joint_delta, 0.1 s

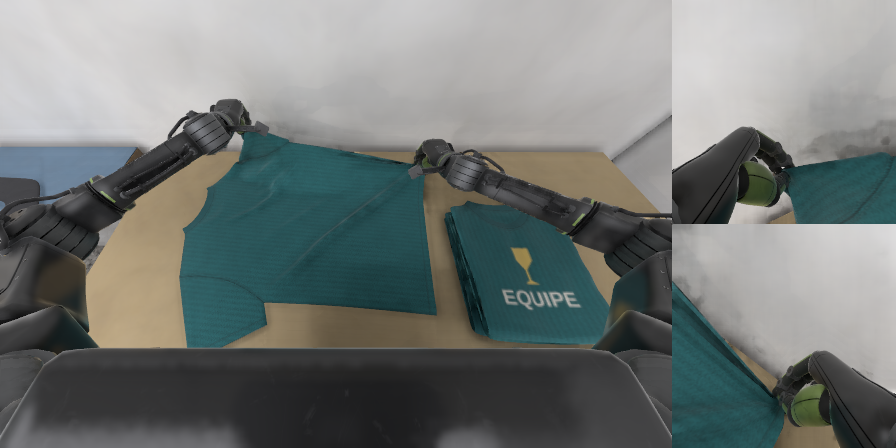R joints 62 54 -79 97 14 -42 72, 620 -259 62, 41 1 -91, 91 5 41, 0, tips 17 55 119, 24 57 126, 5 56 126, -12 50 122, -28 52 109. L joints 62 47 -65 93 14 -54 65, 670 261 149, 49 6 -87, -86 -9 -50, 0, tips 13 -49 120, 25 -54 125, 4 -57 126, -12 -50 122, -27 -53 110. Torso joints 392. Base. Head 0 57. Camera 93 0 547, 54 0 -84, 0 -100 0

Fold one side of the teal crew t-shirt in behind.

R497506502513498492502500t503521486i495478489m500488494r500500500l500500500 L493510503519497493505500t507473484i496517491m500511495r500499500l500500500 B500500500 E500500
